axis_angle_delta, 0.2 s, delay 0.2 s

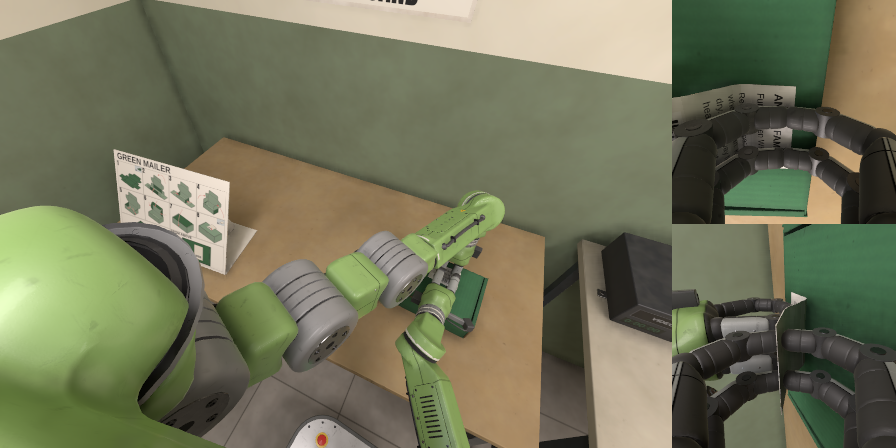R 576 -11 123, 93 -1 -37, -37 1 -93, 0, tips 18 -8 130, 18 6 131, -18 6 131, -18 -8 131. L 641 -11 80, 0 0 -100, 100 1 0, 0, tips 18 6 129, 18 -3 129, -18 -5 129, -18 5 129. Base. Camera 100 39 814, 55 33 -77, 51 -86 0

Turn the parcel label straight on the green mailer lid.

right position: 0.0 0.0 0.0; rotation: -0.95 0.14 0.29 0.1; gripper: 1.0; thumb: 0.0 -0.6 -0.1; index: 0.0 0.8 -0.1; middle: 0.0 0.8 -0.1; ring: 0.0 -0.7 -0.1
left position: -0.1 0.0 -0.2; rotation: 0.68 -0.73 -0.12 0.2; thumb: 0.0 -1.5 -1.1; index: 0.0 2.3 -1.9; middle: 0.0 2.5 -1.8; ring: 0.0 -2.5 -1.9
base: 0.0 0.0 0.0
